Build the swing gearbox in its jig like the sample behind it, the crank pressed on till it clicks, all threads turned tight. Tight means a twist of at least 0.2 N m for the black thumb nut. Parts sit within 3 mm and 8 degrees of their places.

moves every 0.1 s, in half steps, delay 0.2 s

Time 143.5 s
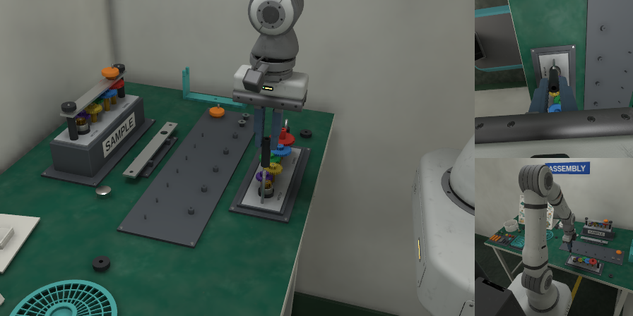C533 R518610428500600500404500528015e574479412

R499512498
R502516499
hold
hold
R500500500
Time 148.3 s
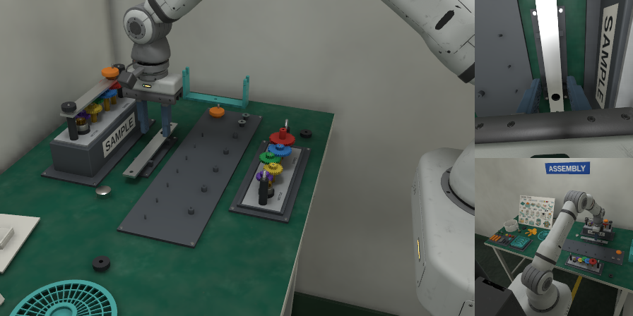C533 R463633474500600500404500528038e531520441

R500502500
hold
hold
hold
R502512499
R502522499
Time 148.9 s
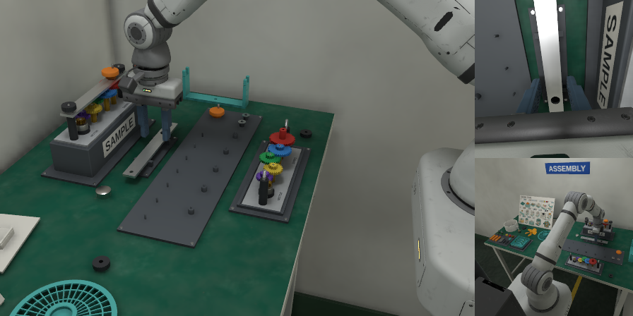C533 R463634474500600500404500528038e531521441

R502522499
R500512500
R501504502500498500500
hold
hold
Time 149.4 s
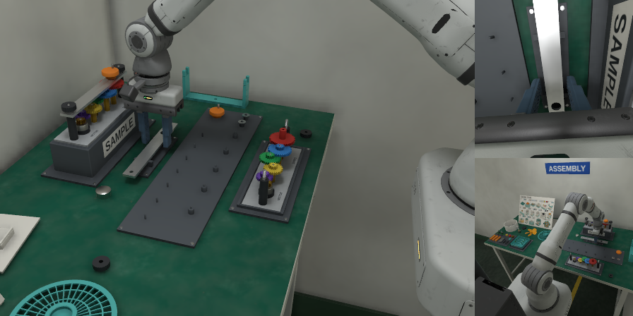C533 R464638474500600500404500527038e529523441

R502498499500500500474
hold
hold
hold
hold
